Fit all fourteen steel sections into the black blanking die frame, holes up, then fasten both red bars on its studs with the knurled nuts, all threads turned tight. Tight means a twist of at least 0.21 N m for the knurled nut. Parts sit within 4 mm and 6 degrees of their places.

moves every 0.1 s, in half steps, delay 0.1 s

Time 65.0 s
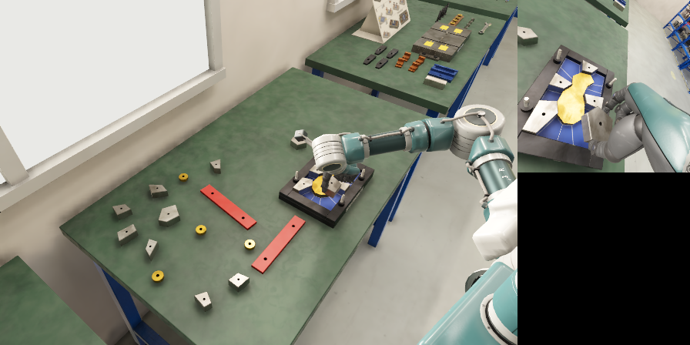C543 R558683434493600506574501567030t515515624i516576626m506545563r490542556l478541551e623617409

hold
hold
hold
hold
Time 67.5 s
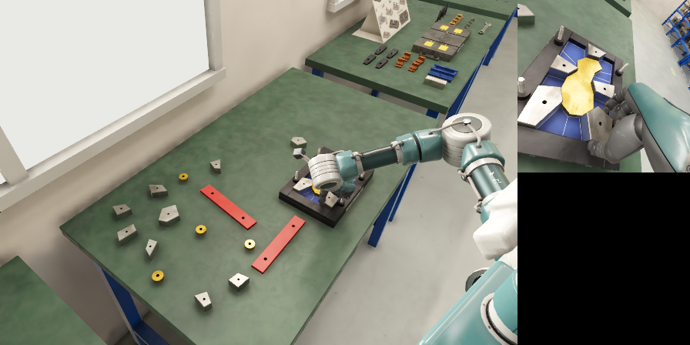C543 R559698434493600506575501566031t516515624i515577626m506545563r490543556l478541551e620623409

Rt500499500i500502500
Rt500498500i500502500
Rt500495500i500505500m500500502r500499502l500499501
Ri500506500m500499506l501498503
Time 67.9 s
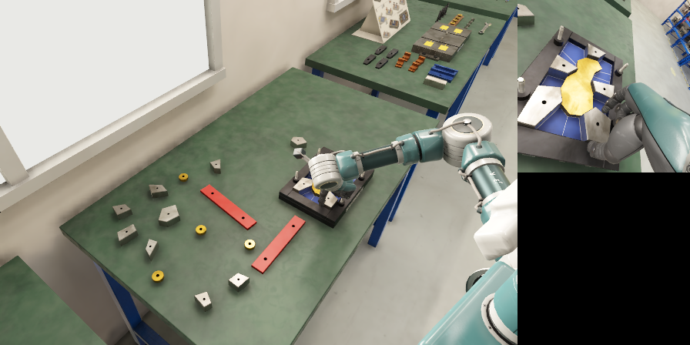C543 R559698434493600506575501566035t516512624i516579626m506545563r490543556l478541551e620623409

Rm500500506r500498507l501498505
Rm500500506r500499507
Rm500500505r500499506
Rt499500500m500499504r500500507l500500502
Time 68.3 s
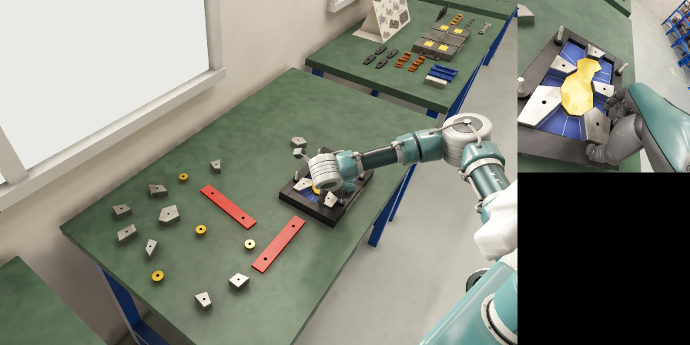C543 R559698434493600506575501566041t516508624i516585626m506544570r490540563l479539556e620623409

Rt499501500r500500507
Rm500500501r500501506l500500502
Rm500500501
R500498498r500500503l500500502
R500488498r500500502
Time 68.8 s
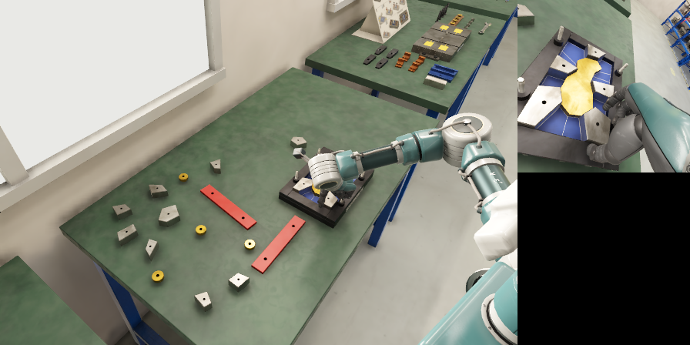C543 R559698434493600506575501566040t515509624i515585626m506544574r490540570l478539558e620623409

R500476496t500503500i499498500r500500497
R491458489500496500500t500505500i499496500r500500495
R481446479500490500500i500496500r500500495
R460454462500482500500
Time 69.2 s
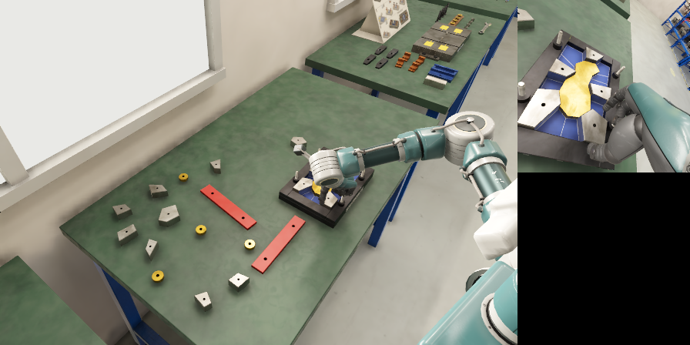C543 R558694434493600506575501567037t515511624i515583626m506543574r490540569l478539560e621622409

R441472448500476498500t501510499i501490499m500500498r500500497l501500498e462484502
R426488435498470498500t500502500i500497500m499500500r500500499l501500500e444488502
R419494427498466498500t500498500i500502500m500500501e432492498
R417500423498464498500m500500501r500500501l500500501e430498496
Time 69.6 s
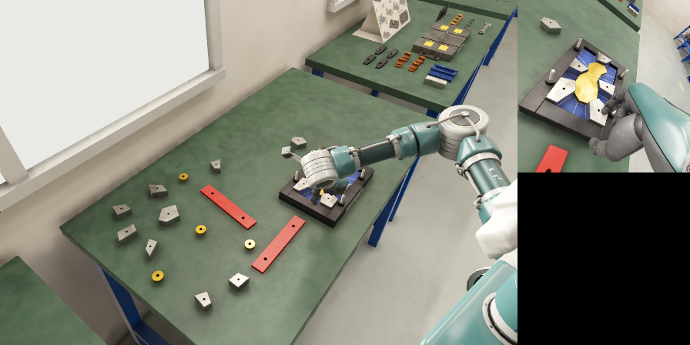C543 R547687424493600504563501578025t515519624i515575625m506543573r490540565l479539559e613618409

R417498423500464498500e430500494
R417498425500464498500e427502491
R417500425500464498500e427498487
R417500425498464498500e427496483
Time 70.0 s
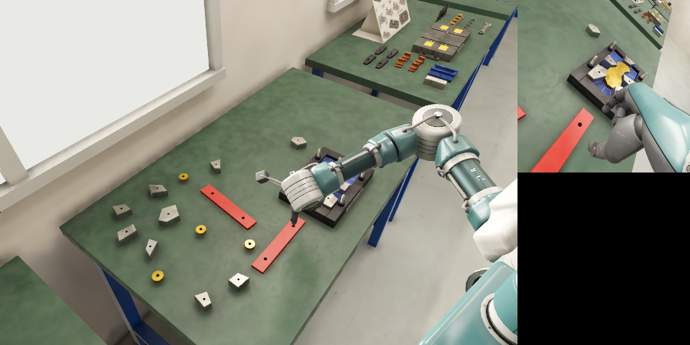C543 R530687409494600502541500591032t515514624i515580625m506543574r490540566l479539560e598618408

R417498423498466498500
R417498423500466498500
R417500423500464498500
R417500425500464498500e430500468
